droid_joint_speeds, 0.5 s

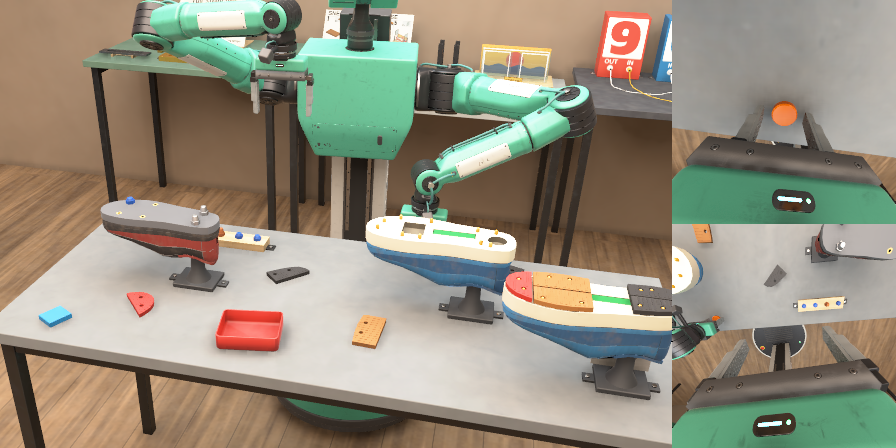R joints 127 36 -95 105 -57 98 -110, 482 -135 394, 0 0 -100, 0 -100 0, 110. L joints 102 47 -123 126 82 -66 73, 438 206 23, -1 0 -100, -10 -99 0, 58. Torso joints 561. Base. Camera 2044 176 907, -89 -10 -45, -13 99 2

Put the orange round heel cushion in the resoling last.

[0.00, 0.00, 0.00, 0.00, 0.00, 0.00, 0.00, 0.00, 0.00, -0.01, 0.00, -0.01, 0.00, -0.01, 0.01, 0.68, 0.000, 0.000, 0.000, 0.000]
